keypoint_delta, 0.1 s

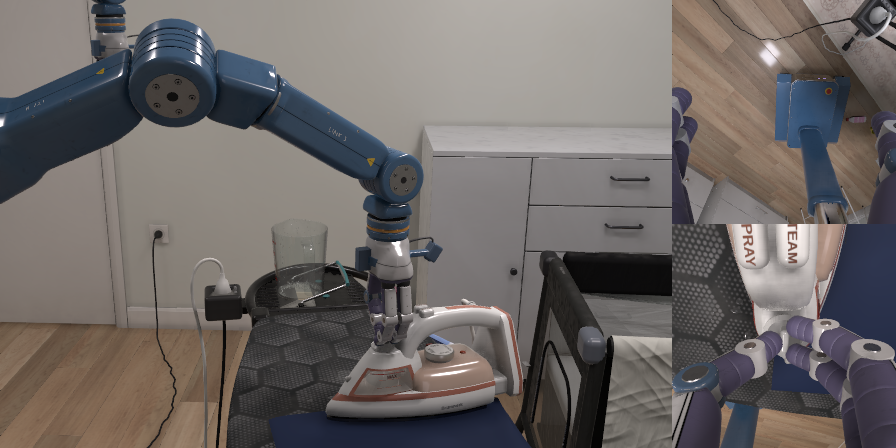R 72 473 994, -1 100 0, 38 0 -93, 2, tips 0 -10 145, 12 10 147, -12 8 147. L -451 231 1555, 0 100 0, 68 0 -73, 126, tips 0 75 145, 12 -74 147, -12 -74 147. Camera 1472, 0 30 95, 100 -1 0

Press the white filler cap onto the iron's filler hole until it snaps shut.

R499501500503500495500500503t500510495i500493497m500492496 L500500500500500500500500500
